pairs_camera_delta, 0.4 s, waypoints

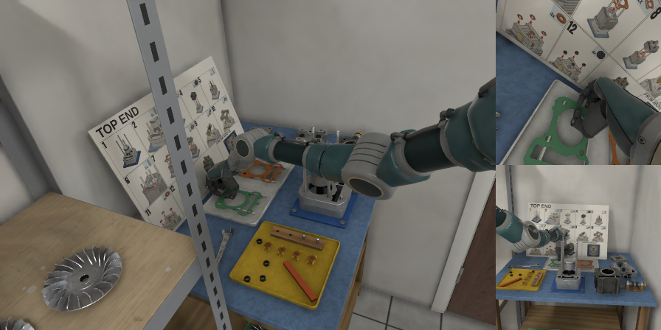R -71 93 1006, 8 81 58, -88 -22 43, 1, tips 17 34 106, 19 57 107, 6 43 71, -10 40 63, -21 39 58. Base. Camera 1443, -10 -82 -57

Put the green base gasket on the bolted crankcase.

position x=-2 y=-18 z=-12 grip=-1 thumb thumb_x=+1 thumb_y=+3 thumb_z=+0 index index_x=+1 index_y=-4 index_z=+0 middle middle_x=+0 middle_y=+0 middle_z=-4 ring ring_x=+0 ring_y=+0 ring_z=-2 little little_x=+0 little_y=+1 little_z=-3 | base forward=-1 left=-1 turn_left=+0.0
